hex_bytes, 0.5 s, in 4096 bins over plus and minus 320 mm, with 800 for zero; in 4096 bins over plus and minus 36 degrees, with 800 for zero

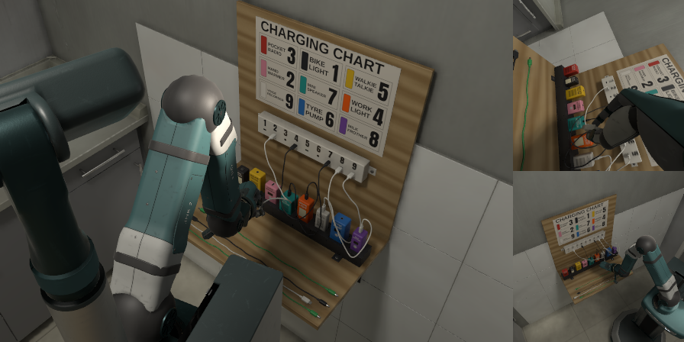R 9 958 913, 47 83 30, -4 -32 95, 1, tips 16 35 124, 16 57 125, 7 44 63. Base. Camera 1989, 0 67 74, 100 0 0

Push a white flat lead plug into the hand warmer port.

7FE8028008027FC807FFF800800800800800800800800800C04770456
